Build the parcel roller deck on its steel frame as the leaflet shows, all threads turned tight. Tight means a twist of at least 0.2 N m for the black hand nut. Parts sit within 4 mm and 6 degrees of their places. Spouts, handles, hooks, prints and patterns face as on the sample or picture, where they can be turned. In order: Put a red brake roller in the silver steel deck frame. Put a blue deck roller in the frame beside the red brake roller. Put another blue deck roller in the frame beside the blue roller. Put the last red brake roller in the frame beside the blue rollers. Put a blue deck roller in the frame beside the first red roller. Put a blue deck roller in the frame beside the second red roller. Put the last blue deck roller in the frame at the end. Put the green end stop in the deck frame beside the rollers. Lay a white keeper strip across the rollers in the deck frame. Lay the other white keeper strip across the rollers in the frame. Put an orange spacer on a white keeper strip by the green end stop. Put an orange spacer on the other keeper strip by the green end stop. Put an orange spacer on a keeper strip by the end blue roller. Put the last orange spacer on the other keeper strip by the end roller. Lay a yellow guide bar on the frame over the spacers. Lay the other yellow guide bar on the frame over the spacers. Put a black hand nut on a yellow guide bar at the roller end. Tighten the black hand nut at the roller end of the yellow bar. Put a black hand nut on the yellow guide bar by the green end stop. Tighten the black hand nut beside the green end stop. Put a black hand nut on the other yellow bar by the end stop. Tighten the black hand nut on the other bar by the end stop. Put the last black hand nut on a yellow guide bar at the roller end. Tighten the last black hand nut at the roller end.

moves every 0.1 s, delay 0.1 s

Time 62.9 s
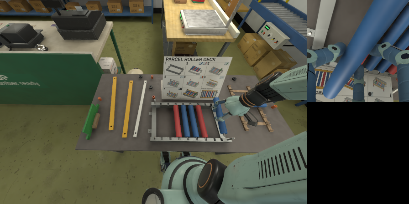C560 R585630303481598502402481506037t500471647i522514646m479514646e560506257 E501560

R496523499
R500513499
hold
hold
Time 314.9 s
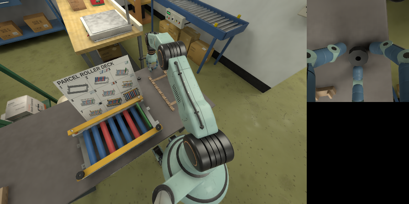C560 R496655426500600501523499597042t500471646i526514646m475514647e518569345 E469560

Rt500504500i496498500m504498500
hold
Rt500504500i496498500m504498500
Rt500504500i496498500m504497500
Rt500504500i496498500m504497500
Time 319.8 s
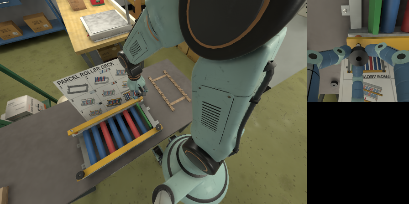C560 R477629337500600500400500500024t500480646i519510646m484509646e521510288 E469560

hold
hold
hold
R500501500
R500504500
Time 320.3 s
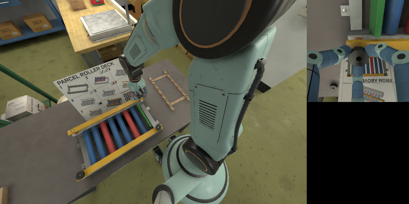C560 R477630337499600501400499500024t500480646i519510646m484509646e521510289 E469560

R500505500
R500505500
R500505500
R500504500
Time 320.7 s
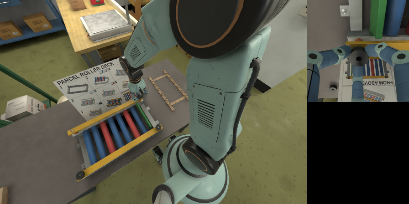C560 R477632337499600501400499500024t500480646i519510646m483509646e520511290 E469560

hold
hold
R500502499500505500500
R500502498500514500500
R500503498500531500500
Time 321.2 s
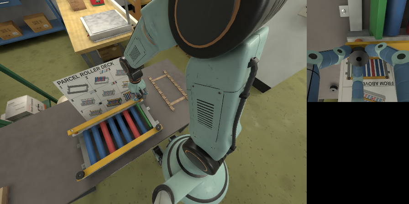C560 R476632337499600501400499506024t500480646i518510646m483509646e520511290 E469560

R500503499500546500500
R500502499500553500500
R500502499500555500500
R500502499500555500500
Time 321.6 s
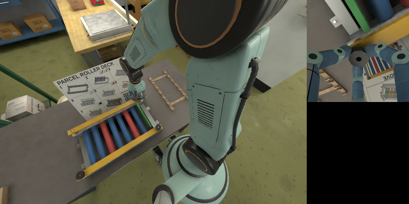C560 R477632337499600501434499575024t500480646i518510646m483509646e520511290 E469560

R500502499500555500500
R500502500500556500500
R500502500500556500500
R500502500500555500500
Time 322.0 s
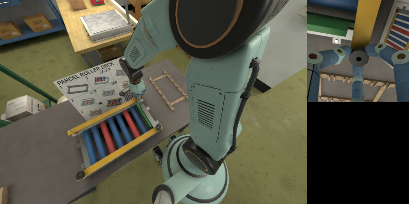C560 R477632337499600501500499600024t500480646i519510646m484509646e520511290 E469560

R500502500500555500500
R500502501500555500500
R500502501500555500500
R501502501500555500500t501516493i478489488m519491490
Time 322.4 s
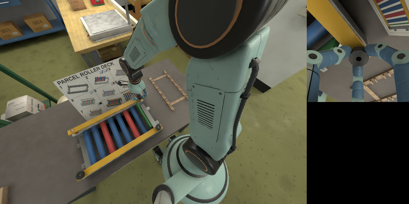C560 R476632337500600501580500560024t500480646i519509646m484509646e520511290 E469560

R501502501500552500500t501512495i483491492m515493493
R501502501500532500500t500504499i494497498m505498498
R501502501500511500500t500499500i501500500m499501500
Rt500497500i503501500m498502500
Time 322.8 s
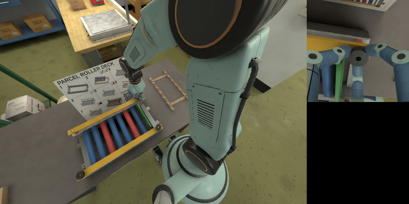C560 R476632337499600501599501515026t500479646i519510646m482509646e520511290 E469560

Rt500496500i505503500m496503500
Rt500483500i515509500m485510500
Rt500481499i512508500m485509500
Rt500488500i509506500m489507500
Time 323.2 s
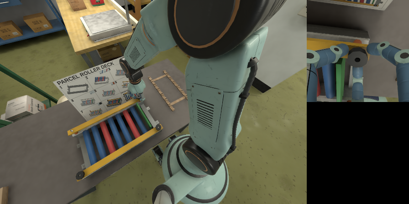C560 R476633337499600501599500515046t500468647i527514646m474515646e520511290 E469560

Rt500498500
hold
hold
hold
R511497509
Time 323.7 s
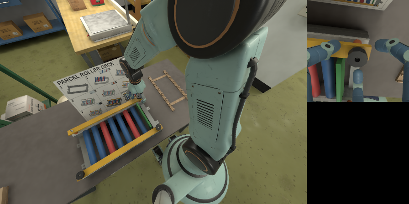C560 R476633337500600501599500515060t500462646i533518646m467519646e520511290 E469560

R522495517
R521497516
R516499511
R515500503500500499500
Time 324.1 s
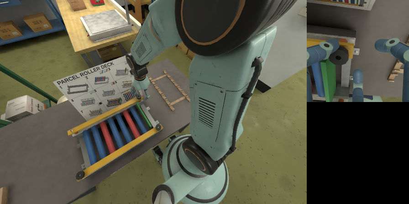C560 R484631343499600501599501514062t500459647i533518646m467519646e523511291 E469560

R516500496t500504499
R514500489
R509500483t500502500
R502501480
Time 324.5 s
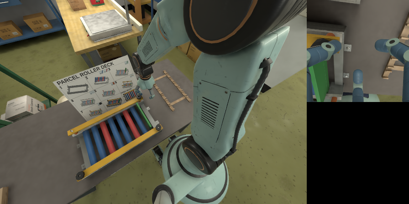C560 R490631341500600501599500514058t500465646i533518646m467519646e526509287 E469560

R497501481t500497501
R492501485500500499500t500495501
R487500490t500495501
R484500496t500494501
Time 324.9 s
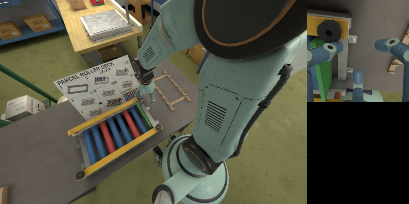C560 R487631333501600501599499514058t500465646i533518646m467519646e526508285 E469560

R484500504t500494501
R487501511
R491501515
R497500518500500499500
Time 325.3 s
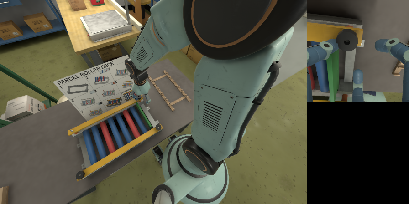C560 R482631336501600501599499514063t500458647i533518646m467519646e523510288 E469560

R502500519t500502500
R508500515t500504500
R513501510t500505500
R515500503t500506499
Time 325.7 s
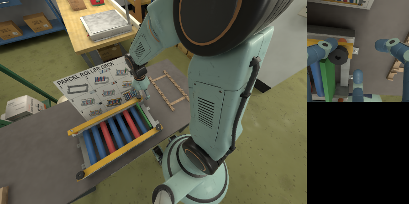C560 R485632343501600501599498514063t500458647i533518646m467519646e522511291 E469560

R515500496t500506499
R513500489t500505499
R510501482
R504500480
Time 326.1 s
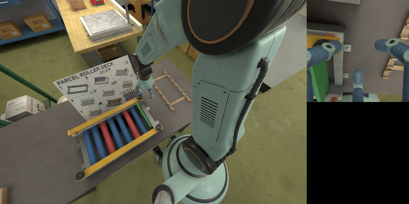C560 R490632340501600501599499514057t500467646i533518646m467519646e525509288 E469560

R498500481t500497501
R491501485t500496501
R487501490500500499500t500495501
R485500497t500494501
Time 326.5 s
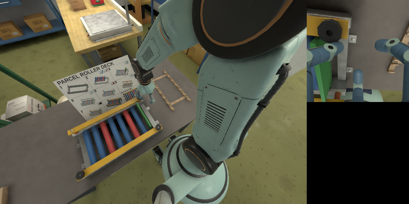C560 R488632334502600502599498514058t500466646i533518646m467519646e525508285 E469560

R484500503
R487500510t500495500
R490500517500500500500t500497500
R496501519
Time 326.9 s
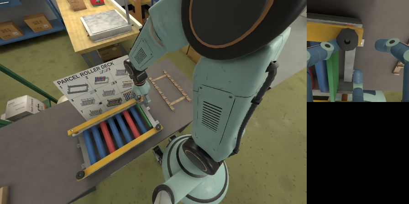C560 R482632336502600501599497514063t500458647i533518646m467519646e522510289 E469560

R503501519t500502500
R509500515t500503500
R512500510t500505500
R514500503500500499500
